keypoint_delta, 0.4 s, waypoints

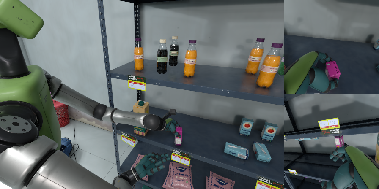R 96 580 511, 79 -60 -16, 39 28 88, 66, tips 15 6 124, 24 87 125, 6 87 125, -10 40 66, -21 39 59. L 191 551 674, 66 74 -8, -12 0 -99, 40, tips 15 -27 124, 23 -82 125, 6 -82 125, -10 -42 56, -22 -42 51. Camera 634, -1 43 90, 100 1 0

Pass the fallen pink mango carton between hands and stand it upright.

Rt500500500m500500500r500500500l500501499 L499507501502501514499501484t501495499i500503500m500503500r500500500l501500500
